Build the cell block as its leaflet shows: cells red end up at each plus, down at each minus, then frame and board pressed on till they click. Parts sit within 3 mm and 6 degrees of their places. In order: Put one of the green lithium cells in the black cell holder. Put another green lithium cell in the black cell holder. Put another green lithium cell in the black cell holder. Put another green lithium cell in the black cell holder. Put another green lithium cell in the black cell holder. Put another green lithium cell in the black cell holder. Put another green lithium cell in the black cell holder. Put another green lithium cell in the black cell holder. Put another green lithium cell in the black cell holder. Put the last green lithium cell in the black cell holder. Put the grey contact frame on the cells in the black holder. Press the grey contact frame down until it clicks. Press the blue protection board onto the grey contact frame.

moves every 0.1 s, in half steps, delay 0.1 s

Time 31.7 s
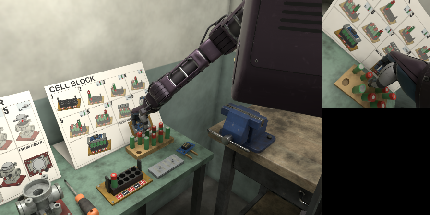C528 R482632458500600500428500570021t512516605i512562606m505537562r492534555l482533550e548542442

hold
hold
R499510497t500506500i500493500
R501520498
R501522498i500493500
R501518498t500505500i500493500
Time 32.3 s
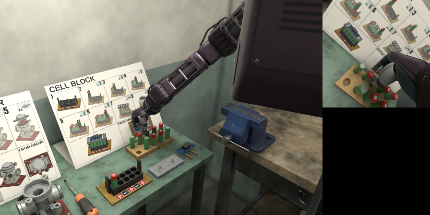C528 R482634458500600500428500570014t512520605i513558606m505537562r492534555l482533550e548543441

R499512497t501505500i501493500
R499506497t500505500i501493500
Rt500502499i500496499
R501502498t500506498i501492497m500500499r500500499l500500499
Rt501507498m500500497r500500497l500500498
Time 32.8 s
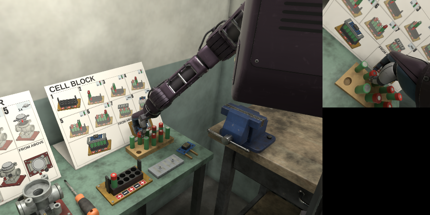C528 R482637458500600500428500570008t512524605i513552607m505537562r492534555l482533550e547545439

Rt501508498i501492498
R499496497m500500497l501500498
R499480497m500500497r500500498l501500498e503482513
R501458498500498500500
R501432498500492500500
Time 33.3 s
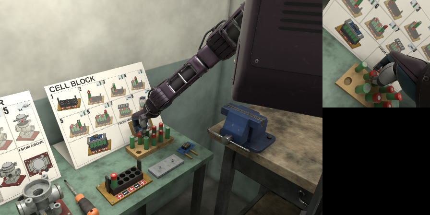C528 R482636457500600500428500570007t512524604i513550606m505537558r492533552l483533547e547544440

R498416495500484500500m500500498r500501499l500501499
R492414476500476500500
R481422453498470499500
R470452422498468499500
R462482403500468500500r500501499e474500498
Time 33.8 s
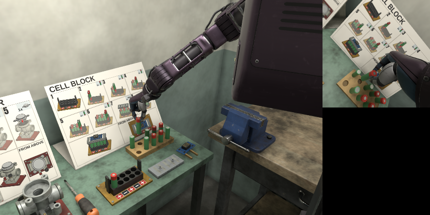C528 R480617453500600500418500558007t512524604i513550606m505537556r492534551l482534545e553532448

R457498394500468500500
R455498393500466500500
R458500392498466499500
R458500392500468500500
R458500392500468500500e444516479
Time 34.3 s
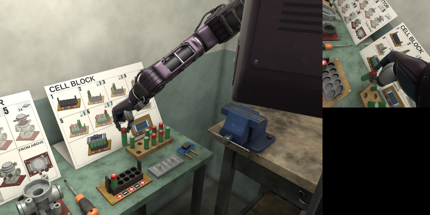C528 R470615427500600500405500531007t512524604i513550606m505537556r492535550l482534545e544535445

R460504397499468502500e441516475
R469528424500474500500
R482552455498480499500
R494556481
R501544494499496502500
